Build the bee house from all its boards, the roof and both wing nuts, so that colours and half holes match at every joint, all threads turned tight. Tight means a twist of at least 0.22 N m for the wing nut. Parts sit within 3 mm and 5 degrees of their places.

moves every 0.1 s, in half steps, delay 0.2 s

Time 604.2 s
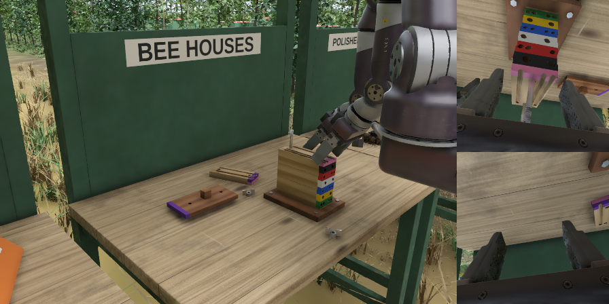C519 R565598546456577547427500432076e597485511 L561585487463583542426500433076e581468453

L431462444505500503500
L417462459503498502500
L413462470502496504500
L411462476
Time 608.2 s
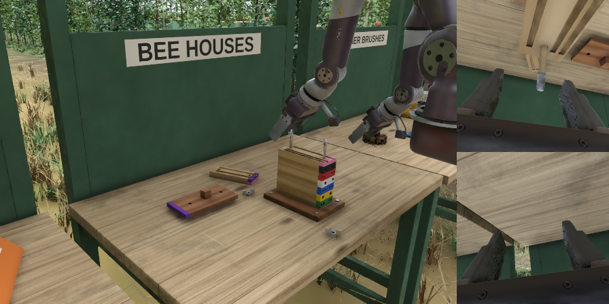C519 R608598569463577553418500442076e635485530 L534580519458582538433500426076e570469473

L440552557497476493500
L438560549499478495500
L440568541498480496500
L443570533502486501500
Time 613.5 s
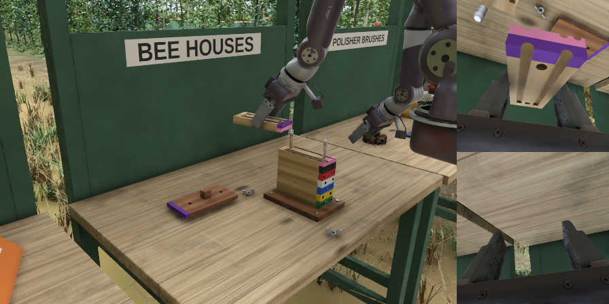C519 R608598569463577552418500442076e635485530 L521566503455583534440500420057e565456460

L554506407500514500500
L556510415500512500500
L546512436500510500500
L533510457500510500500
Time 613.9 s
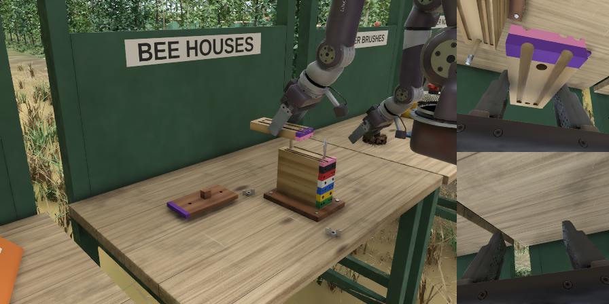C519 R608598569463577552418500442076e635485530 L531566482460583539431500428057e568451447

L518504478e498504487
Le501502494
hold
hold
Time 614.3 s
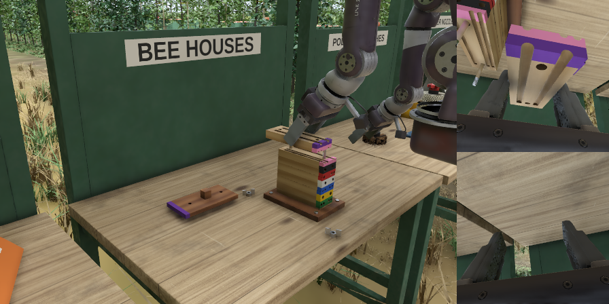C519 R608598569463577552418500442076e635485530 L538568472462583541426500432057e567452443

hold
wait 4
L510500515
L517500534
L523498554
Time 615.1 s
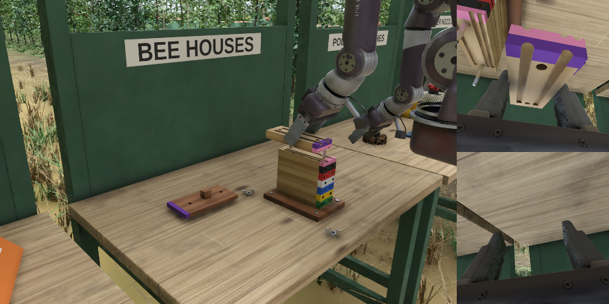C519 R608598569463577552418500442076e635485530 L539568473462583541426500432057e567452442

L531498568
L536498576
L537498574
L533500565
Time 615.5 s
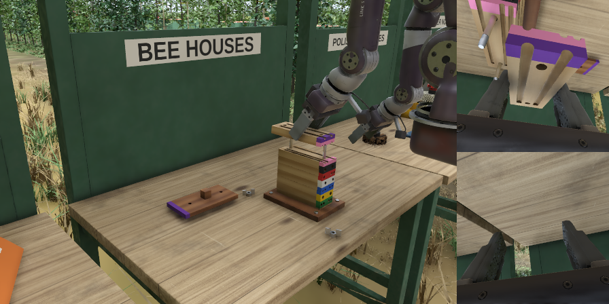C519 R608598569463577552418500442076e635485530 L544569485462583541427500432057e573452450

L526502553503504499500
L517510529
L509516508
L503512499500500500500
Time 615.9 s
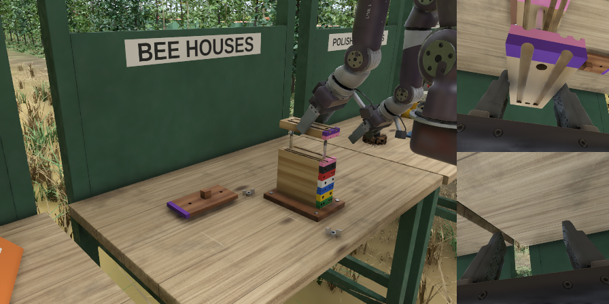C519 R608598569463577552418500442076e635485530 L550569499463583542426500433057e579454459

L500506500
L498502503
L499504506
L498508503
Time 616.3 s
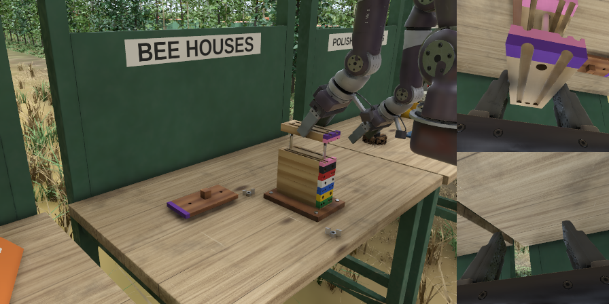C519 R608598569463577552418500442076e635485530 L551572500463583542426500433057e579456461

L500510504
L502506504
L504502505502504501500
hold
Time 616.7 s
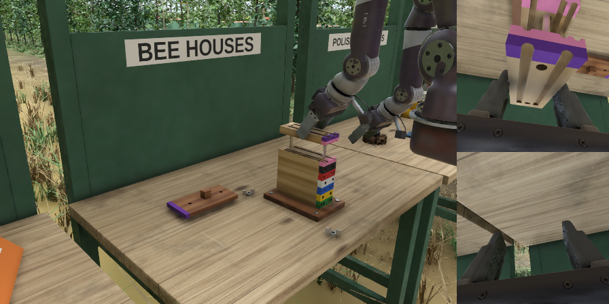C519 R608598569463577552418500442076e635485530 L550574500463583541426500433057e578458463

hold
hold
hold
L502504504501502498500
L501508503
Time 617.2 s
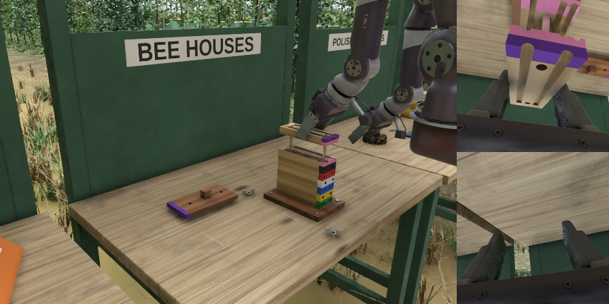C519 R608598569463577552418500442076e635485530 L550574500462583542426500433057e578458464

L501508503
L501508503
L501506498500500500500
L500502496
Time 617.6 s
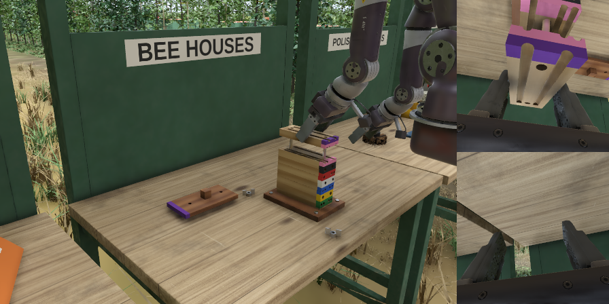C519 R608598569463577552418500442076e635485530 L550576500463583542426500433057e577460464

L501504491
L500504488
L501506491
L501504498
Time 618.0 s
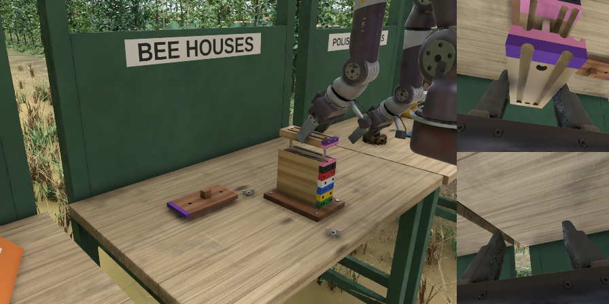C519 R608598569463577552418500442076e635485530 L550576500463583542426500433057e577460465

L501502498
hold
hold
L500508500
L502520501
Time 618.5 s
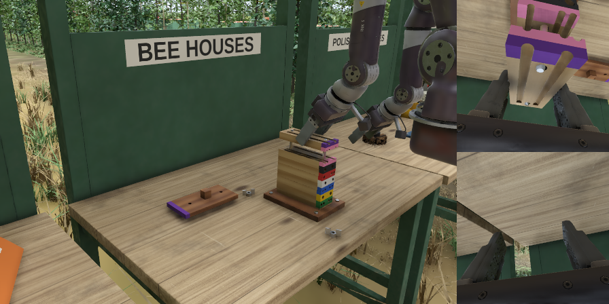C519 R608598569463577552418500442076e635485530 L550577500463583542426500433057e576461465

L502528501
L501530498
L501524498
L501514498500500500519
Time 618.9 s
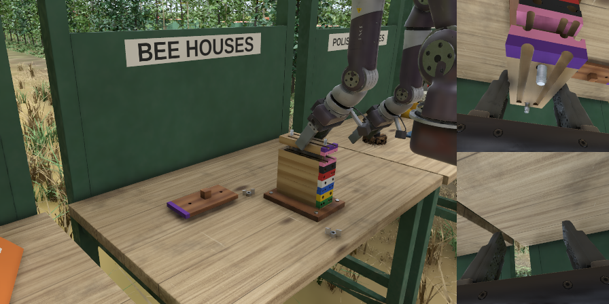C519 R608598569463577552418500442076e635485530 L550582500463583541426500433057e575465468

L501506498
hold
hold
hold
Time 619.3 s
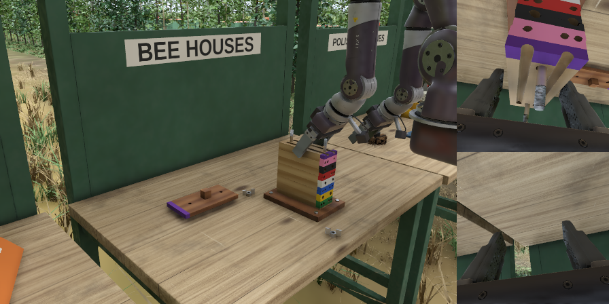C519 R608598569463577552418500442076e635485530 L550586500463583541426500433076e574469471

hold
L508484491
L513468482
L504452474
L488446469500500500497
L452458471500500500500
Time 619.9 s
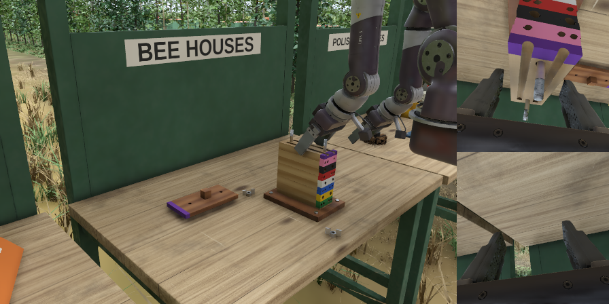C519 R608598569463577552418500442076e635485530 L552582498463583542426500433076e576465468

L417478478502500501493
L404504481502500504500
L403522483502500504493
L406534485502500504500
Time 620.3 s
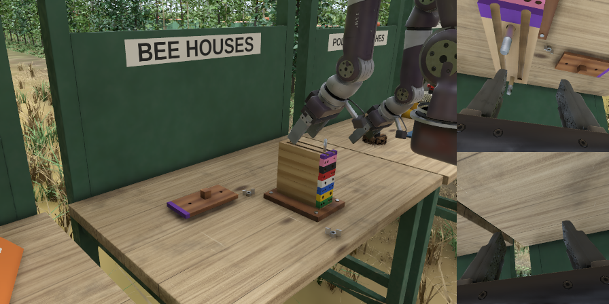C519 R608598569463577552418500442076e635485530 L542574493463583542425501433068e570458458

L411544488504500505494
L415550490504500505500
L419554491504500505495
L418558492504500505500
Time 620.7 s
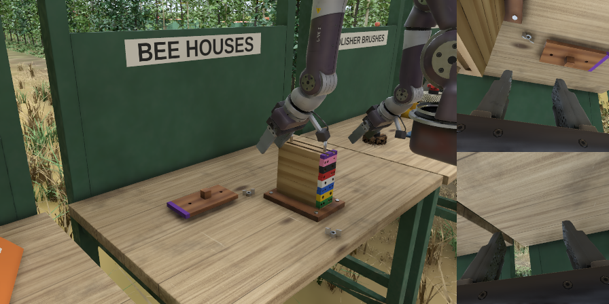C519 R608598569463577552418500442076e635485530 L521581490461581545425501434055e554467455

L420558493
L421556492502500504500
L425550492504500505500
L442536495
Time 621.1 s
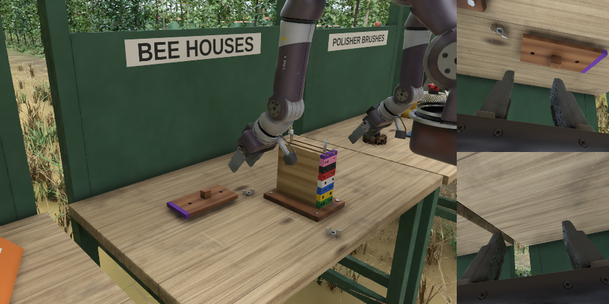C519 R608598569463577552418500442076e635485530 L503594489460579547425501434050e540481453

L460522497502500504500
L480510497
hold
hold
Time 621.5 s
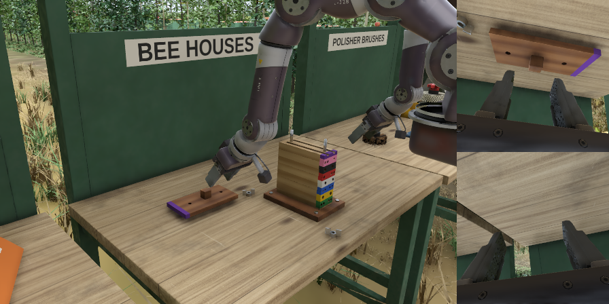C519 R608598569463577552418500442076e635485530 L489603488459577549424500435050e532492450

hold
hold
hold
hold
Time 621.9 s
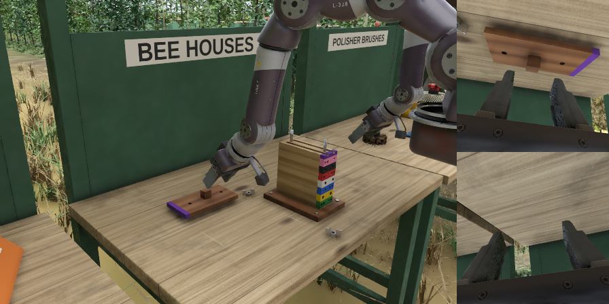C519 R608598569463577552418500442076e635485530 L489603488458577549424500435050e532493450

hold
L503498502
hold
L503498499
hold
L498502503
L491510511
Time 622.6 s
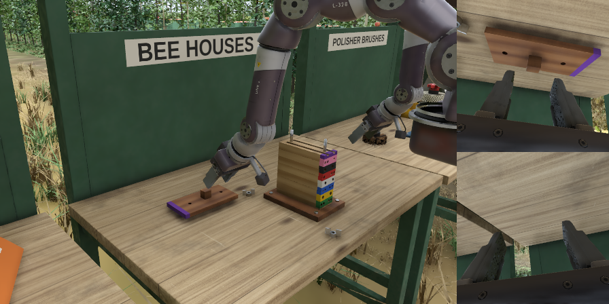C519 R608598569463577552418500442076e635485530 L489603488458577549424500435050e532493451

L481522519
L472536530500502500500
L470540533
L477538526
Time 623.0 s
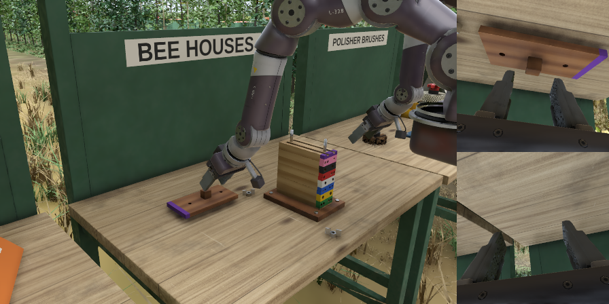C519 R608598569463577552418500442076e635485530 L485607492458577549424500435050e531497452

L487530518
L494520510
L497512505
hold
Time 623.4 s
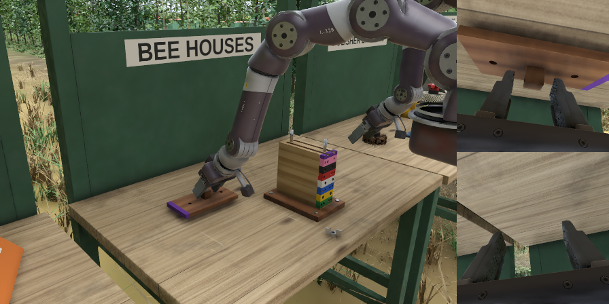C519 R608598569463577552418500442076e635485530 L480615497459577549424500435050e529507455

hold
L503498499500500500460
L503498499500500500460
L503498499500500500460
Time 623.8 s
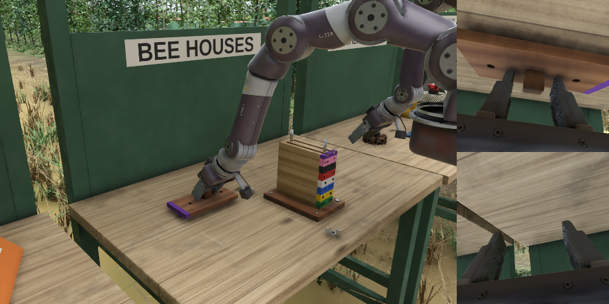C519 R608598569463577552418500442076e635485530 L480617498458577549424500435050e529509456

hold
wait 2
L503478499
L506458501500496500500
L519440507500484500500
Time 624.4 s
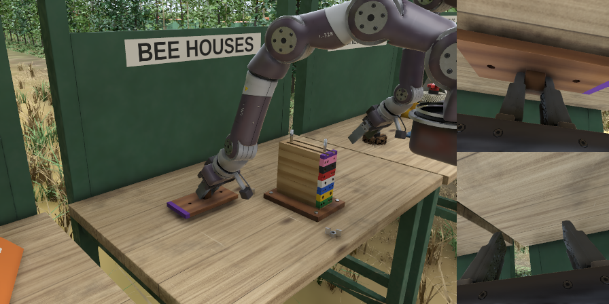C519 R608598569463577552418500442076e635485530 L480617498459577549424500435023e529509456

L536430510500472500500
L540426515500466500500
L538428518500464500500
L537432520498462499500
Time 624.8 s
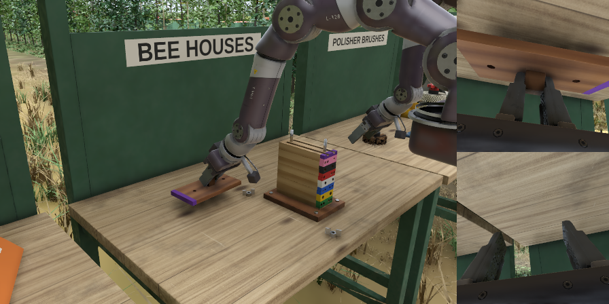C519 R608598569463577553418500442076e635485530 L484605499453577544432500427023e534497458

L537436520498462499500
L539438521500462500500
L539440521500464500500
L540442522500464500500
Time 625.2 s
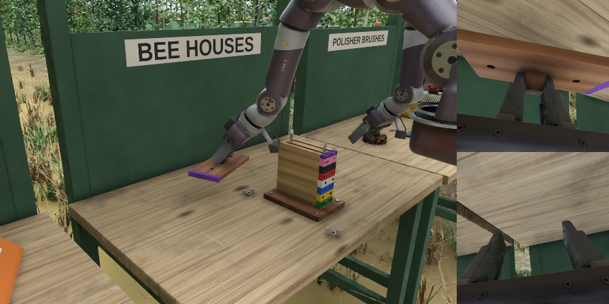C519 R608598569463577552418500442076e635485530 L492591503443577529455500411023e546483466

L540444522500462500500
L542446523500462500500
L544448524500462500500
L544452524500462500500
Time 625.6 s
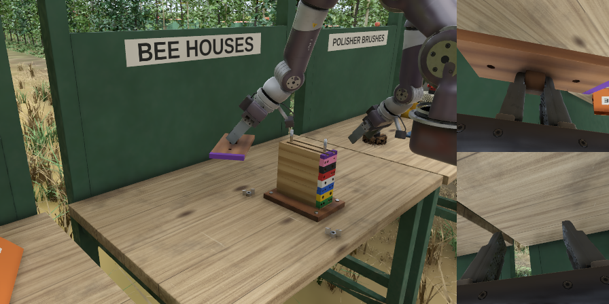C519 R608598569463577552418500442076e635485530 L500578508437577512481500402023e557474473

L546454524498464499500
L548456525498464499500
L548458525500462500500
L550460526500462500500
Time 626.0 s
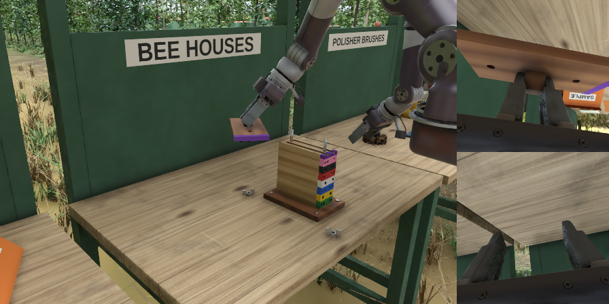C519 R608598569463577552418500442076e635485530 L509568514437577494509500400023e566469478

L551460524500462500500
L551462524500464500500
L553464525500464500500
L554468523500464500500
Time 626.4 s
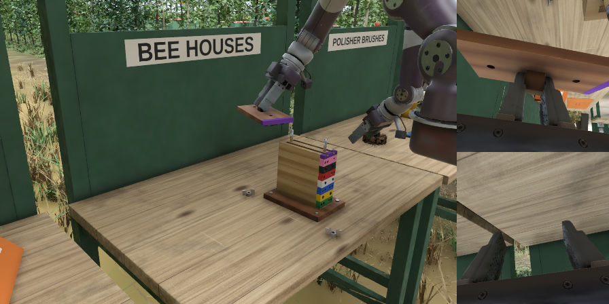C519 R608598569463577552418500442076e635485530 L520559519441577476537500407023e573470483

L551472520499464502500
L540476515499472502500
L526484511499482502500
L512492503500490500500
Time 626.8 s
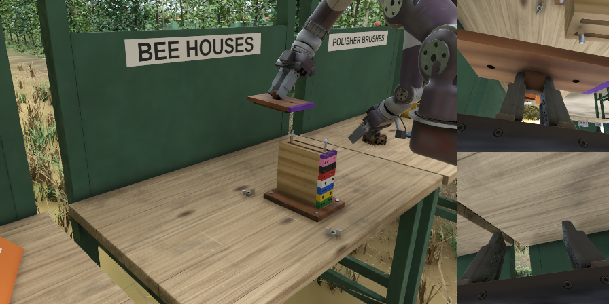C519 R608598569463577552418500442076e635485530 L531552525449577461561500420023e577476488

hold
hold
hold
hold
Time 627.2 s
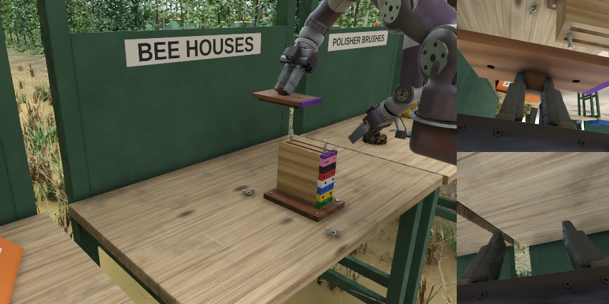C519 R608598569463577552418500442076e635485530 L535550526453577457567500426023e578478490

hold
hold
L500498496
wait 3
L508502479
L518506459
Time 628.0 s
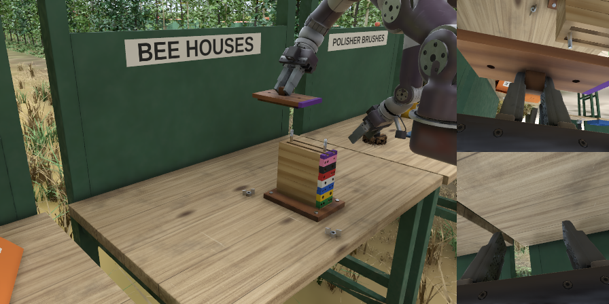C519 R608598569463577552418500442076e635485530 L535550526453577457567500426023e578478490

L531510437
L540516419
L543518409
L543518414
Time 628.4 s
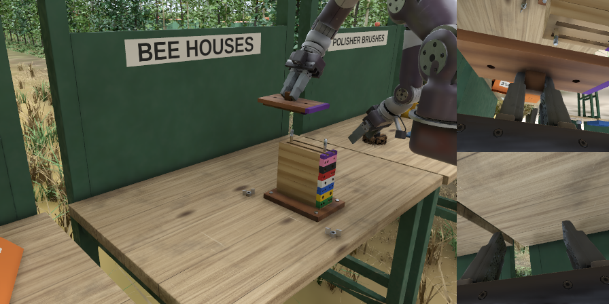C519 R608598569463577552418500442076e635485530 L539553516452577457567501426023e580471486

L534514432
L524508454
L512504477
L503500490
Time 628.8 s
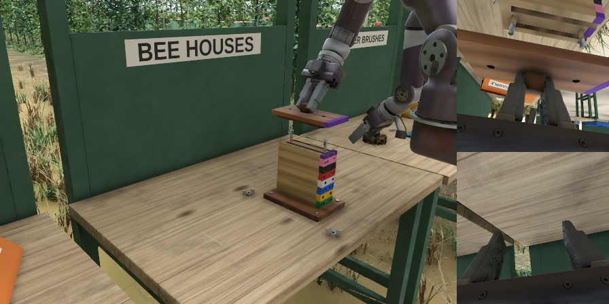C519 R608598569463577552418500442076e635485530 L547557500452577457567500426023e584462479

hold
L501498498499500502500
hold
hold
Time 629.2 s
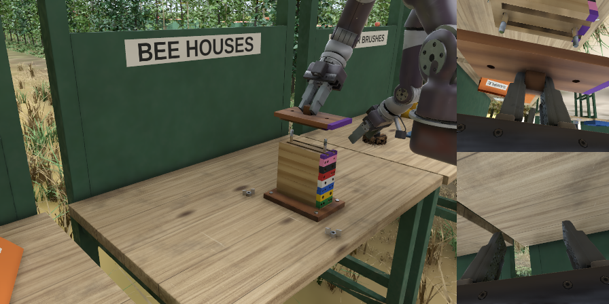C519 R608598569463577552418500442076e635485530 L548558498453577457567500426023e584461478

L501508498
L503518499
L502524501500498500500
L502524501
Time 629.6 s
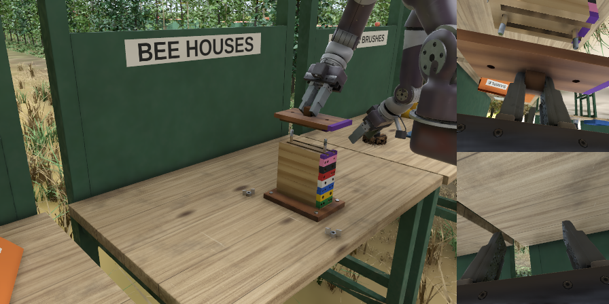C519 R608598569463577552418500442076e635485530 L548559498452576456567500426023e585462479

L502524501
L502520501
L502512497
L501506494
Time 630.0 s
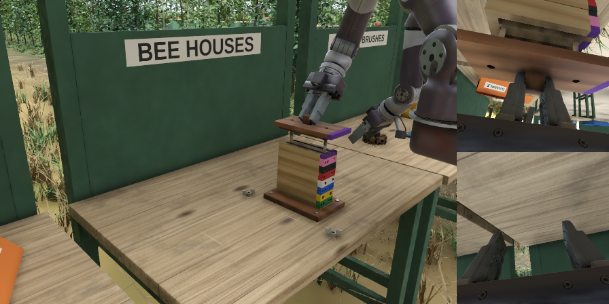C519 R608598569463577552418500442076e635485530 L549565499453576456568500427023e584466482

L500504493
L497504493
L499504495
L500504493
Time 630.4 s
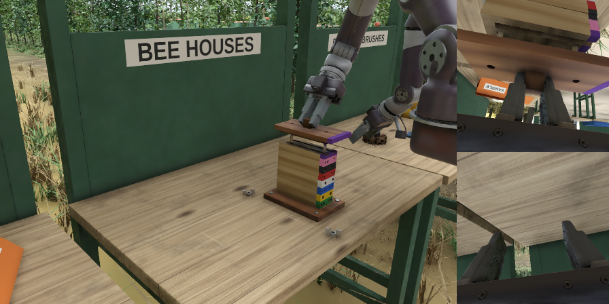C519 R608598569463577552418500442076e635485530 L549567498453576456568500427023e584467483

L500504493
L500502493
L500502493
hold
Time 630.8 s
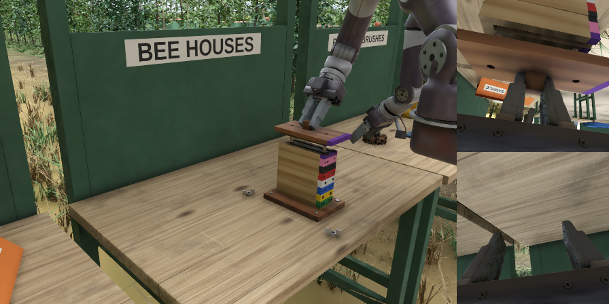C519 R608598569463577552418500442076e635485530 L549568498453577457568500426023e584468483

hold
hold
L500502496
L500506496
L500510496
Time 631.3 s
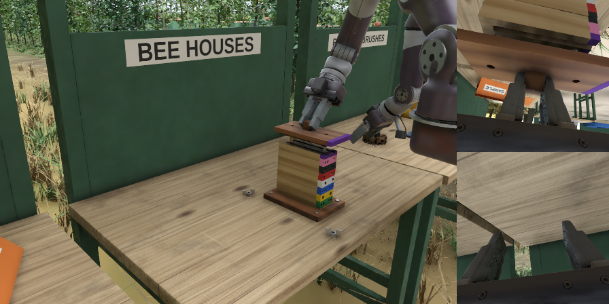C519 R608598569463577552418500442076e635485530 L549568498453577457568500426023e584468483

L499510497
L501506498
L501502503
L500502504
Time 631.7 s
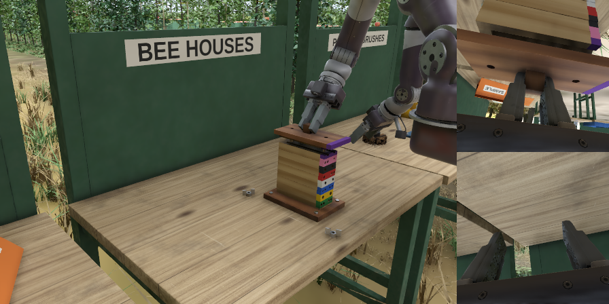C519 R608598569463577552418500442076e635485530 L549570498453576456568500427023e584469484

L500502504
L502500501
L501502498
hold
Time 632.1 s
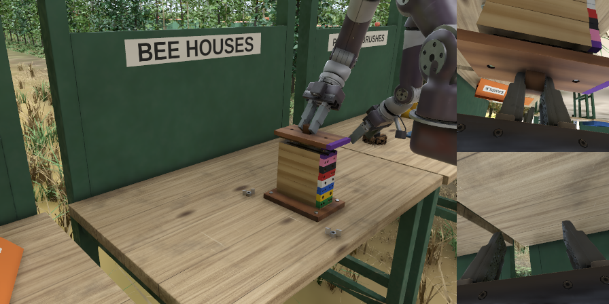C519 R608598569463577552418500442076e635485530 L549571498453576456568499427023e584470485

hold
hold
L501506498
L500512496
L500514496
